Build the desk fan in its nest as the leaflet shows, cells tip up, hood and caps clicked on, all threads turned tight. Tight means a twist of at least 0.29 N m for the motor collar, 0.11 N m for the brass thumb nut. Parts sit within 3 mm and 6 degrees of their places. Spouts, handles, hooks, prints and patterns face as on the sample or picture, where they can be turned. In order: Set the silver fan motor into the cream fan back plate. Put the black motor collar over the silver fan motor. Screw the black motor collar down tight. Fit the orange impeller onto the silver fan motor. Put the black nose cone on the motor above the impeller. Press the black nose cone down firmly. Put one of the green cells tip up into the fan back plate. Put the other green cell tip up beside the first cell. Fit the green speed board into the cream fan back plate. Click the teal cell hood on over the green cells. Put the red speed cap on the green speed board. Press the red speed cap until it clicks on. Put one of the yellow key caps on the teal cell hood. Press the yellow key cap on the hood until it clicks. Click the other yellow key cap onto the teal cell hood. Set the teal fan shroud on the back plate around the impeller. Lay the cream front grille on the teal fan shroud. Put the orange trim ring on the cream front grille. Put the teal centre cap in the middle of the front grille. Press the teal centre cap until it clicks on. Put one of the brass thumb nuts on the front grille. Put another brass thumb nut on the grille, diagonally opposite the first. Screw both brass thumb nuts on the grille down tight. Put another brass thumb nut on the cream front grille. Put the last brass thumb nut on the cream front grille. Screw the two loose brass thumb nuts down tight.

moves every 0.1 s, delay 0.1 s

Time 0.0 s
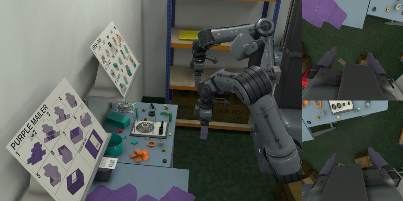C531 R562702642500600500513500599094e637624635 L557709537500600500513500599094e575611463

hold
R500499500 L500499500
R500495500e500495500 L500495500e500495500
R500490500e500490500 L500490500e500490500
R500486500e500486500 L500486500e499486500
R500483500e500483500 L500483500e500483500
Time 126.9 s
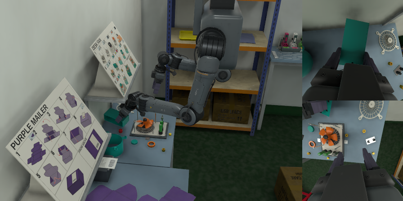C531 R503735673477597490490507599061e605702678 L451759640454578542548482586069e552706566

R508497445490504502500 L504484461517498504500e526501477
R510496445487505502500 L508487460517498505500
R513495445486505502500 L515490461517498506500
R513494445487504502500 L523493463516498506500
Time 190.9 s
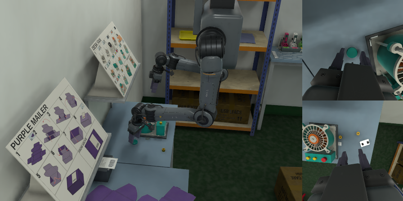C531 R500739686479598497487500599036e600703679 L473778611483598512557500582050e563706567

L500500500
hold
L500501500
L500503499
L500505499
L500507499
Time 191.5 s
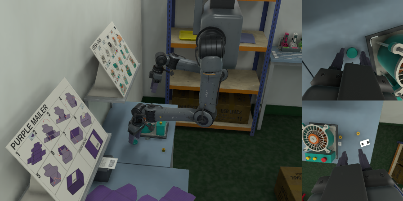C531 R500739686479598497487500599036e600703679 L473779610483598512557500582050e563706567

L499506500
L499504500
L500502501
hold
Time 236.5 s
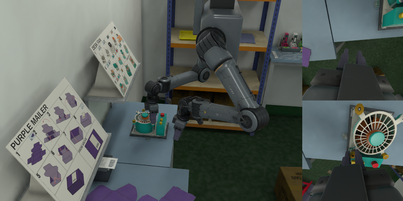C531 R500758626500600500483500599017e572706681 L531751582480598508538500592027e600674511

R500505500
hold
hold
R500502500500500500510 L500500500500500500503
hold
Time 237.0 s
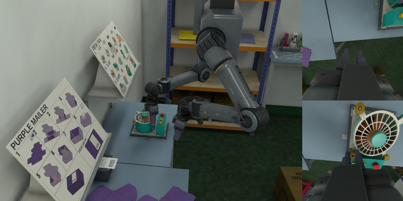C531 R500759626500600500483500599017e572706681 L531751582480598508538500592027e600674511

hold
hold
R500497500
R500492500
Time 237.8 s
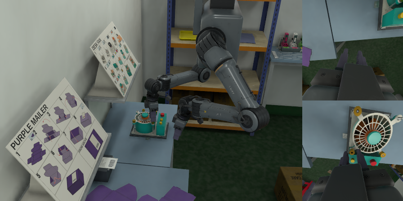C531 R499750628498600499483500598027e573706682 L531748582480598508538500592030e600675512

R489492543499500506500 L479484532501498503500
R487501543499500507500 L473492535501498504500
R489507543499500507500 L473498539501497504500
R491511546500500507500 L473500544502497504500
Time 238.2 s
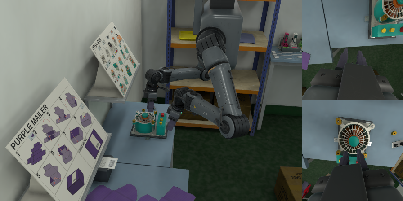C531 R494748646489599497483501598027e581706690 L521743596475596509535501593030e570685511

R489512547499500508500 L470501546502497504500
R488513548499500508500 L469502546502497504500
R489515547499500508500 L470504544502498504500
R488516545499500508500 L473511539502498504500
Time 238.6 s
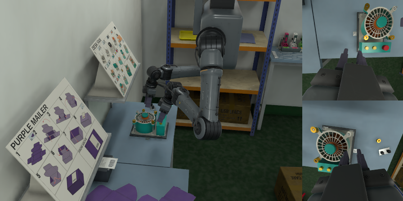C531 R489753667478597496482500598027e590706691 L507744616468594510531501595030e551696526

R489518545499500507500 L479518530502498503500
R489521544499500507500 L488520516
R491525538499500507500e499500501 L497518506
R494530529500500505500e498500510 L500513501
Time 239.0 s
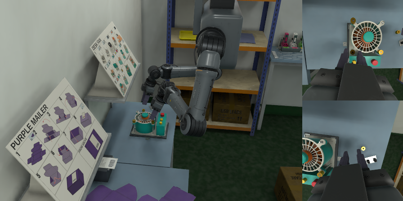C531 R484762687467594493482501598027e592705688 L499751627465593510529500596030e544698534

R495530520500500503500e497500512 L500508500
R497524509e497500509
R499517503
R501511501
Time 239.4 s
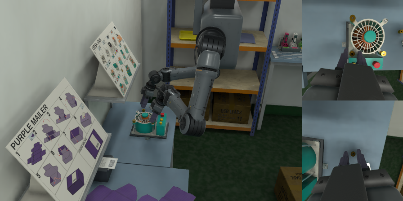C531 R482774694463593493482500598027e590705692 L499754627465593511529500596030e544698534

R501507500
hold
hold
R499501498500500501500 L500505500500500501500
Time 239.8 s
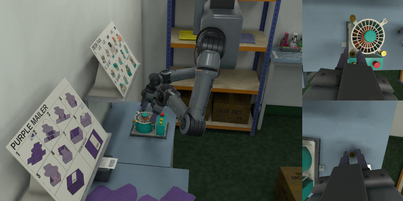C531 R483777694464593493482500598027e590705692 L499754627465593511529500596030e544698534

R500504497 L500509500
R500507498 L500510499
R500508500 L501509500
R500506501 L500506500
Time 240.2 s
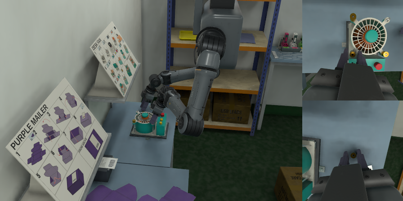C531 R482779693463593493482500598027e590705693 L500758627464593511529500596030e541697533

R500504500
hold
hold
hold
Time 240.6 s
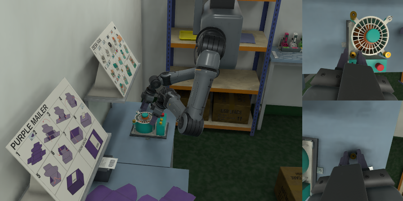C531 R482780693463593493482500598027e589705693 L499759627464593511529500596030e541697533

R500500500500500500493
hold
hold
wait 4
R500500500500500500493
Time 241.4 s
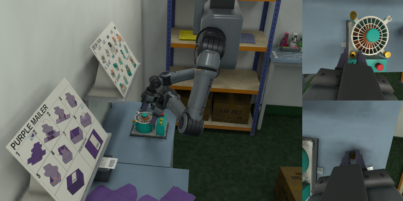C531 R482780693463593493482500598020e589705693 L499759627464593511529500596030e542697534

hold
hold
R500496500
R500490500500500500493
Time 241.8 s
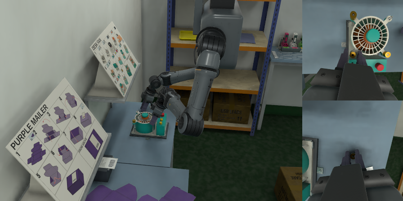C531 R482780693463593493482500598018e590705693 L499759627464593511529500596030e542697534

R499480496500500500504
R497468489500499500500
R495462478500497500500
R492463466500496499500
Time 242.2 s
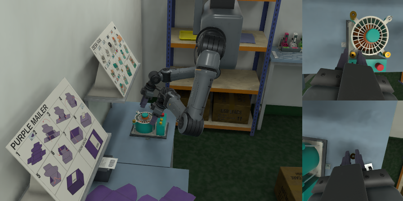C531 R481767688463592492480500598018e591705690 L499759627464593511529500596030e542697534

R490465459500495499500
R489466457500494500500
R489468457500494500500
R489470457500494500500
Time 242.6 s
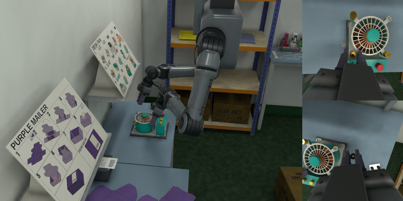C531 R477752669464593490472500596018e586706688 L499759627464593511529500596030e541697534

R491483463499495500500
R494504476499497500500
R497515488
R499513497
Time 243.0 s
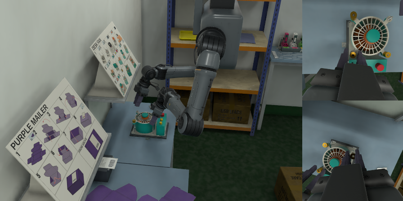C531 R474751658465593488467500594018e580706689 L499759627464593511529500596030e541697533

R500509500
R501507500
R500505500
hold
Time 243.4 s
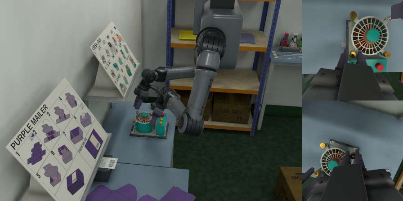C531 R474754658465593487467500594018e580706690 L499759627464593511529500596030e541697533

R500500500
hold
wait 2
R500501499500500501500
R501502498
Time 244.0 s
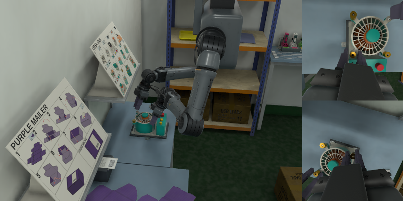C531 R474754658464593487467500594018e580706691 L499759627464593511529500596030e542697534

R501503499
R500504500
R499506500
R500506500
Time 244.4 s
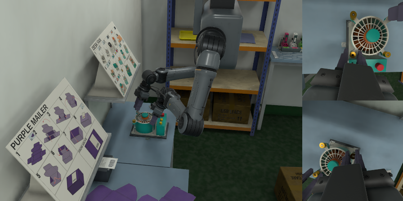C531 R475756657464592487467500594018e580706692 L499759627464593511529500596030e542697534

R500506500
R500505500
R500503500
hold
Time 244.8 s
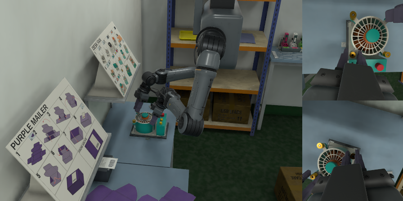C531 R474758657464592487467500594018e580706692 L499759627464593511529500596030e542697534

hold
R500502500500500500510
hold
hold
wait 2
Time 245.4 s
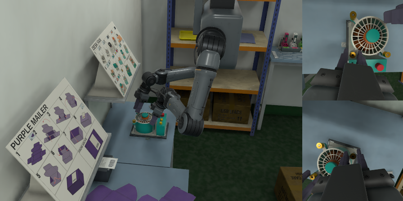C531 R475758657464592487467500594028e580706692 L499759627464593511529500596030e541697534

hold
R501500500500497500500
R502501500500491500500
R502501501500487499500
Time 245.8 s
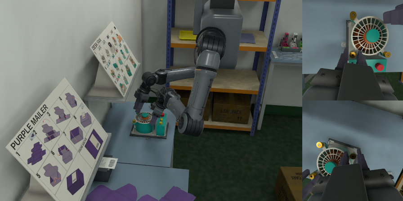C531 R475758657465592485461500592028e581706690 L499759627464593511529500596030e542697534

R502501501500486499500
R502500500500487500500
R503501500500487500500
R502501500500490500500
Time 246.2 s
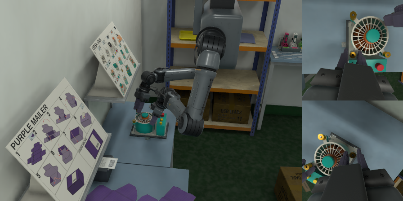C531 R476759658469593478443500582028e580706684 L499759627464593511529500596030e541697534

R500500500500495500500
hold
hold
R494500493500500500495 L491500501500500500493
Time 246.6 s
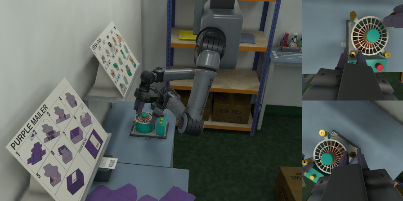C531 R476759658470593477439500579028e580706682 L499759627464593511529500596030e541697534

R492500489 L486500500e505503504
R506499501 L504500495e497497493
R522500516 L525500491e488490484
R518502516 L525501497
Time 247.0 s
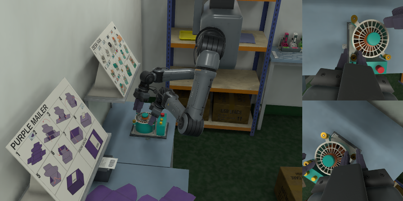C531 R479758659470593477439500579023e582706682 L501759625464592511529500596023e540696531

R499501509 L508501504
R480499495 L484499511
R474499484 L471499512
R483499484 L477500504
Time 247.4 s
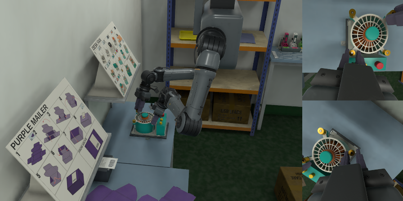C531 R474759657470593477439500579023e577706682 L498759628464593510529500596023e541698536

R500499491 L492500495
R518501504 L516500489
R527501516 L530500489
R518501517 L524501495
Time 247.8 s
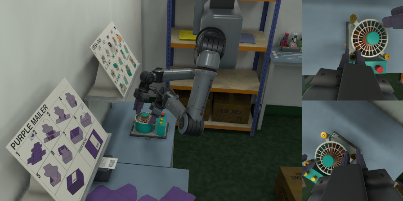C531 R478758659470593477439500579023e582706682 L501759626464593511529500596023e540696531

R500501509 L508500504
R481499496 L484499512
R473499484 L470500512
R482499483 L477500504
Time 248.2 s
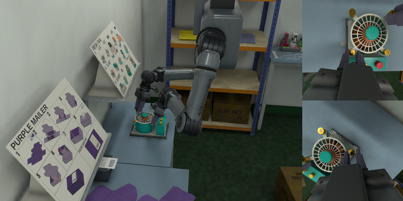C531 R474759657470593477439500579023e577706682 L498759628464593510529501596023e541698536

R500500491 L492500495
R519501505 L515500489
R527501516 L530500489
R518501516 L524501495
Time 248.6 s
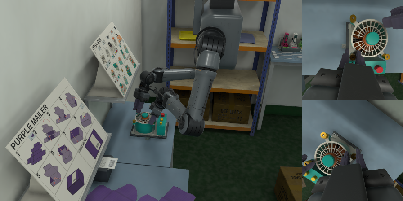C531 R480759659470593477439500580023e582706682 L503759625464593511529500596023e541696532

R500501509 L507501504
R481499496 L485500512
R474499484 L471499512
R482499484 L477500504
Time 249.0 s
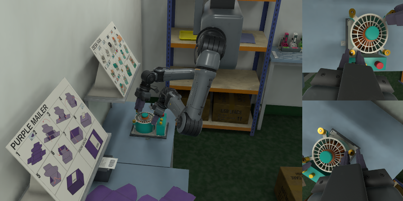C531 R473759657470593477439500579023e577706682 L498759628464593510529501596023e541698536

R501500492 L492500495
R519501504 L516500489
R527501516 L530500489
R518501516 L523501495
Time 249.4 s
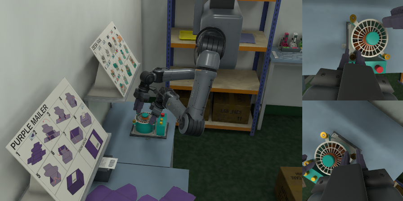C531 R478759659470593477439500580023e582706682 L501759626464593511529500596023e541696532

R501500508 L508501504
R481499496 L485500511
R473499485 L470499511
R483499484 L477500504
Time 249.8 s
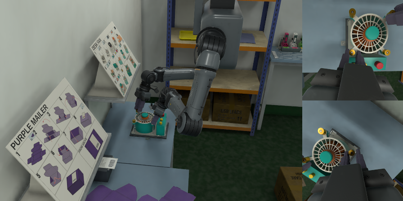C531 R474759657470593477439500579023e577706682 L497759628464593511529500596023e542698536

R500499491 L492500494
R519501504 L515500489
R527501516 L530501489
R518502517 L525501494
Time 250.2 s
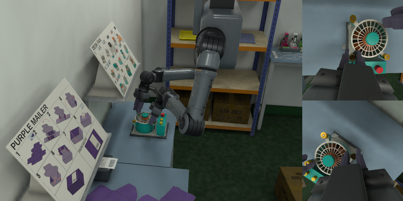C531 R478758659470593477439500580023e582706682 L501759626464593511529500596023e541696532

R501501508 L508500504
R481499496 L484499512
R473499485 L470500512
R483499484 L478500503
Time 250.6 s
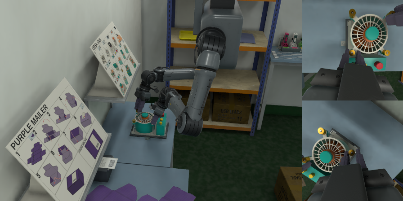C531 R474759657470593477439501579023e577706682 L497759628464593510529500596023e542698536

R500499491 L493500494
R518501504 L515500489
R527501516 L529501489
R518501517 L524501495
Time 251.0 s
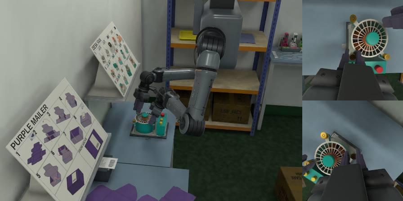C531 R479758659470593477439500579023e582706682 L501759626464593511529500596023e542696532

R500501508 L508500504
R481500495 L484499511
R473499484 L471500511e511510518
R483499484 L478500503e510506510
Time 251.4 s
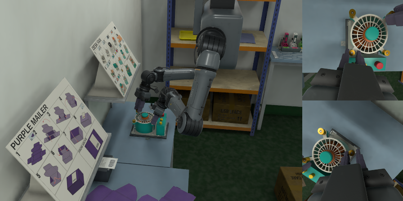C531 R472759656470593477439500579023e577706682 L496759628464593511529500596023e542698536

R500499492 L492500495e506501497
R519501505 L515501490e497494485
R527501516 L530500489
R518501516 L524501495
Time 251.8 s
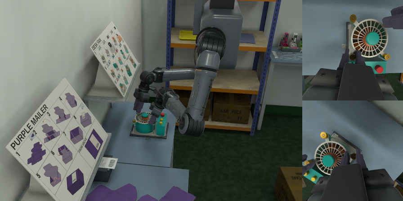C531 R479759659470593477439500579023e582706682 L501759626464593511529500596023e541696532

R500500508 L508500504
R481499496 L484499512
R474500486 L472500511
R488499491 L486500503
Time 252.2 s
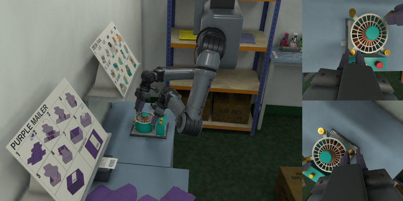C531 R474759657470593477439500579023e577706682 L498759628464593510529501596023e542698536

R507499502 L504500495
R511500505 L510501494
hold
hold
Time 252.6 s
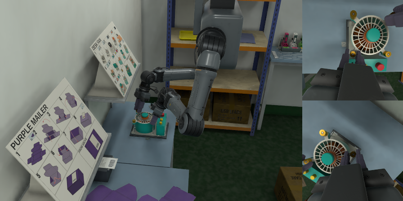C531 R476759658470593477439500579023e579706682 L500759627464593511529500596023e542697534

hold
hold
R500500499 L501500500
R495500493
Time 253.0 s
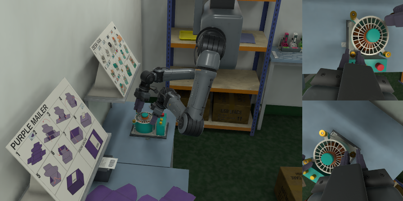C531 R476759658470593477439500579023e579706682 L500759627464593511529500596023e542697534

R493500489
R507500501
R522500514
R518501516
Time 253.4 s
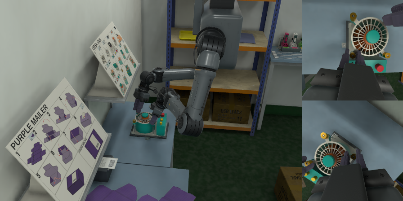C531 R478758658470592477439500580023e582706683 L499759627464593511529500596023e542697534

R502501509
R482500495
R473500483
R483499484
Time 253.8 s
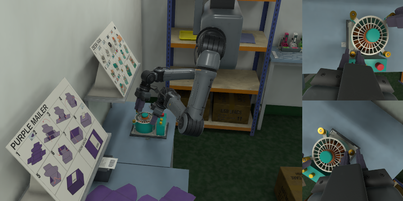C531 R474759657470593477439501579023e577706682 L500759627464593511529500596023e542697533

R500499491
R519501505
R526501517
R518501517
